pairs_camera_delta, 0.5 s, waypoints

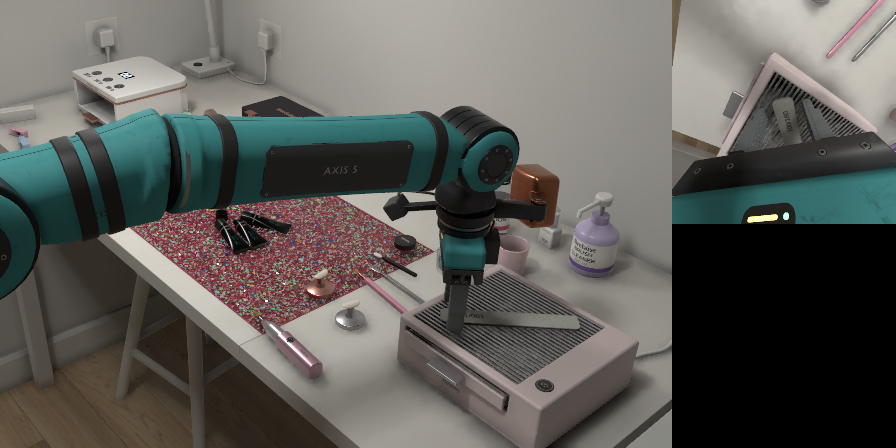R 152 107 1073, -2 86 51, 6 -50 86, 50. Camera 722, 2 -86 -50

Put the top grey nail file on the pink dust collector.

position x=-14 y=-77 z=-43 rotation rx=+0.0 ry=+0.1 rz=-0.1 grip=+10
